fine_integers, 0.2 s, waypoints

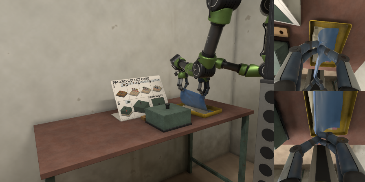R 368 12 154, 1 0 -100, 6 -100 0, 0, tips 0 -6 142, 12 6 144, -12 6 144. L 557 16 162, 0 1 -100, 2 -100 -1, 0, tips 0 7 142, 12 -8 145, -12 -8 145. Base. Camera -560 1106 474, 84 -50 -20, -52 -85 -4
36773,1240,15373,31384,866,110,0,0,-611,14233,1152,580,14434,-1151,630,14412,55701,1625,16155,-31364,-292,-20,0,0,662,14201,1152,-849,14466,-1151,-816,14491,0,0,0

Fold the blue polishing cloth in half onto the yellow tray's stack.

36676,2393,14168,31426,860,49,80,0,471,13687,1151,-212,14026,-1152,-288,14025,55634,2839,15008,-31368,-439,-54,18,0,-232,13758,1152,82,14070,-1152,115,14084,-2,4,2
